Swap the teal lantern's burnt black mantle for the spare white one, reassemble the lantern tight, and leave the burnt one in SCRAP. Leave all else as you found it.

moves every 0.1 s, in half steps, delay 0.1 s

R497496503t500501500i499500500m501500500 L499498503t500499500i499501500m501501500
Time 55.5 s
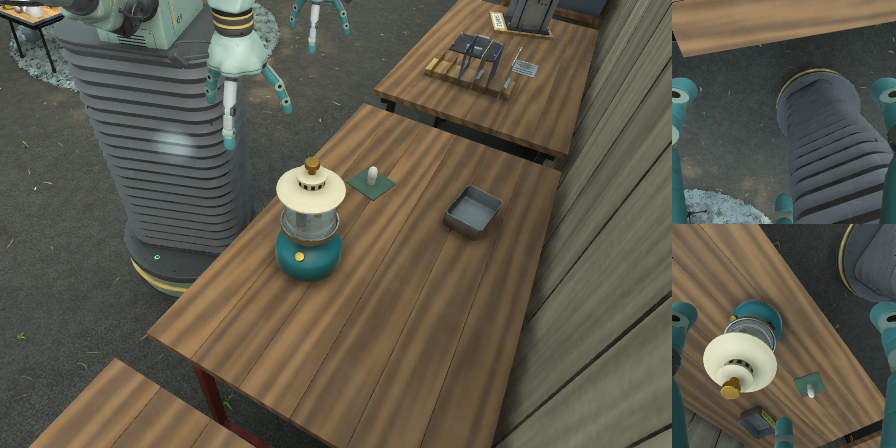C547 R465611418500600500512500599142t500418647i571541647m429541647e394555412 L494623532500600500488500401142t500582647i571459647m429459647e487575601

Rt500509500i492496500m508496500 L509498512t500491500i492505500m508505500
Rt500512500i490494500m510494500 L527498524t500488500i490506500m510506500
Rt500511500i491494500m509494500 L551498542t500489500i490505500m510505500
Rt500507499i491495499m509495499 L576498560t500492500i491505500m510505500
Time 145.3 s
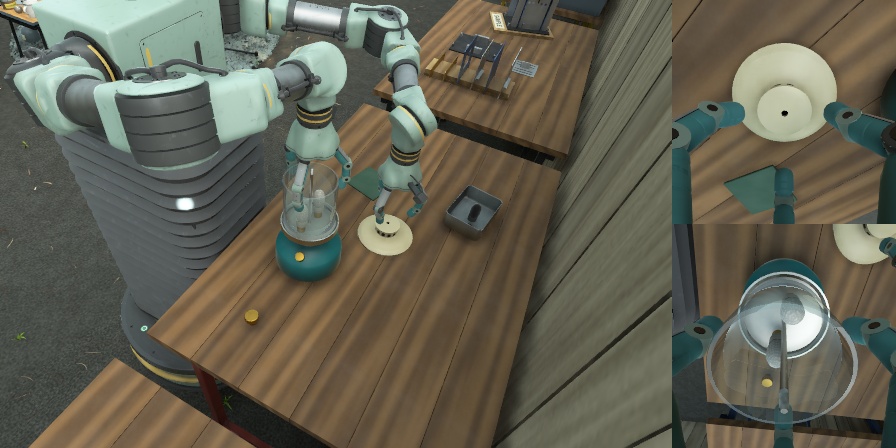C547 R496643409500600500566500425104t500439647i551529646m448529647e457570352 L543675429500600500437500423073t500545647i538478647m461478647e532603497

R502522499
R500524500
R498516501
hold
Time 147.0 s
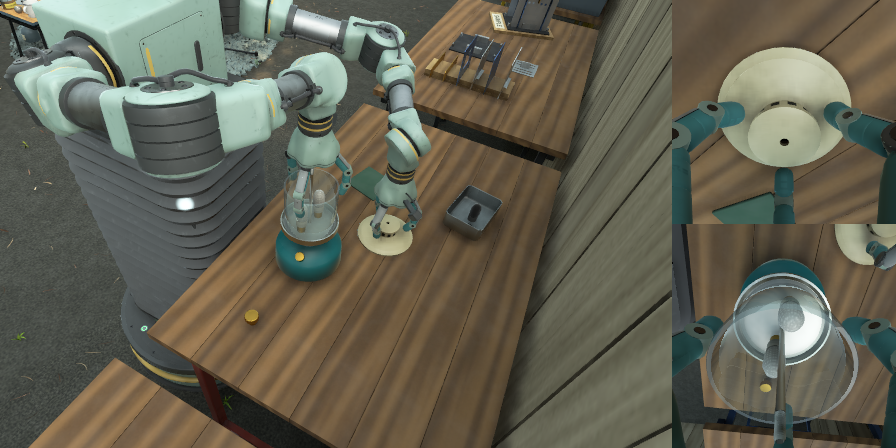C547 R497647409500600500566500425104t500439647i551529646m448529646e458573352 L543688428500600500437500423073t500545647i538478647m461478647e531612496

hold
R498500501t501508500i487494500m514495500 Lt500496500i496502500m504502500
Rt500503500i495498500m504498500 Lt500495500
Rt500499500i501500500m499500500 Lt500495500i495502500m504502500
Rt500498500i502501500m498501500 Lt500494500i495503500m504503500
Rt500497500i502501500m497501500 Lt500494500i495503500m504503500
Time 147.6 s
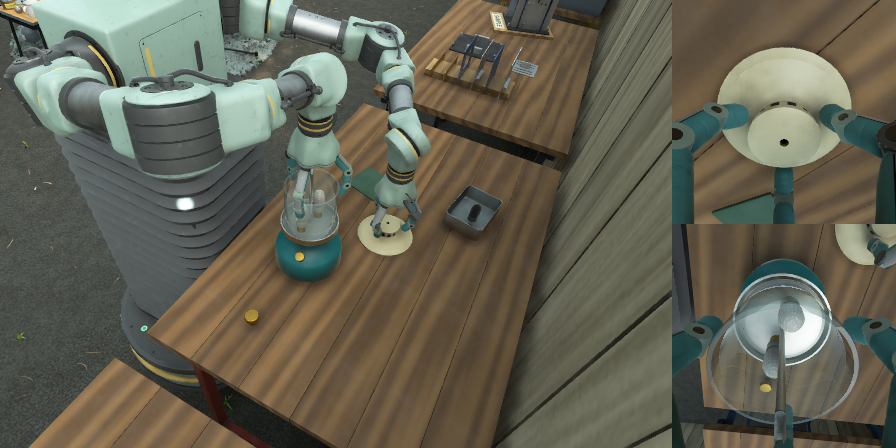C547 R497647409500600500566500425107t500438647i553530646m447530646e458573352 L543688428500600500437500423063t500539647i534480647m465480647e531612496

Rt500496500i503502500m497502500 Lt500494500i495503500m504503500
Rt500494500i507504500m494504500 Lt500500499i499501500m501500500
Ri506504500 Lt500495498i495503498m506503498
Lt500490497i489506496m511506496
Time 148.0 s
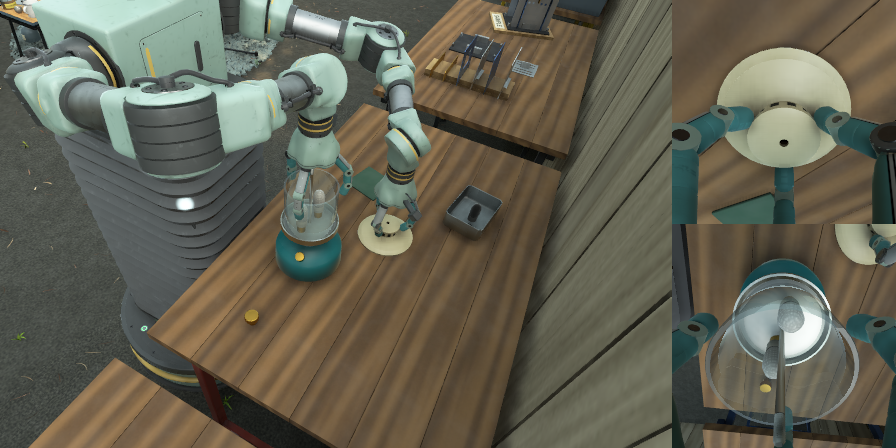C547 R497647409500600500566500425115t500433647i556532646m443532646e458573352 L543688428500600500437500423057t500536647i531482647m467481647e531612496

Ri501501500 Lt500487497i485509495m515509495
hold
hold
L496492501
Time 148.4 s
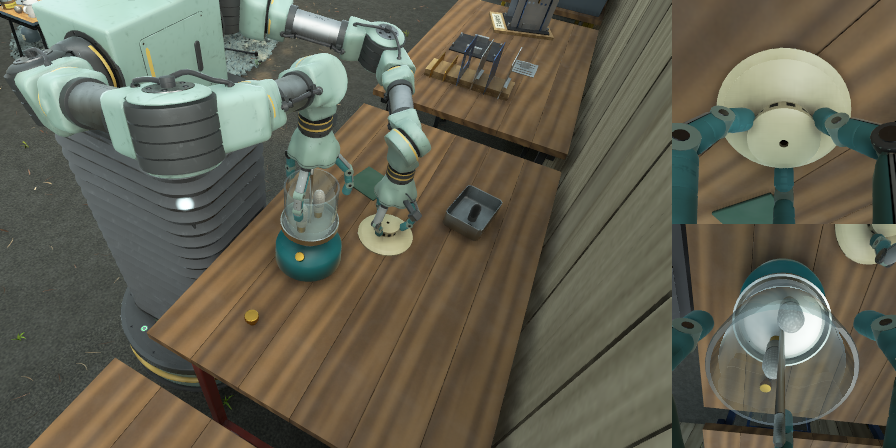C547 R497647409500600500566500425122t500431647i560534646m440534646e458573352 L543688428500600500437500423054t500535646i530482646m469482646e531612496

R497496499 L496472500
R497492499 L496444500
R497472499 L492406497
R495450498 L485376495
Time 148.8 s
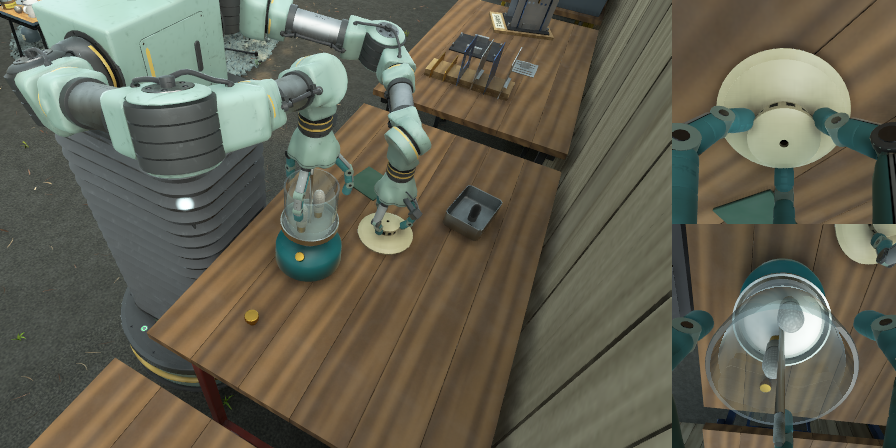C547 R497647409500600500566500425122t500431647i560534646m440534646e458573352 L543686428500600500437500423054t500535646i530482646m469482646e531611496

R488418487 L475358493
R478400472 L468350489
R461412440 L461348488
R444440413 L457348485
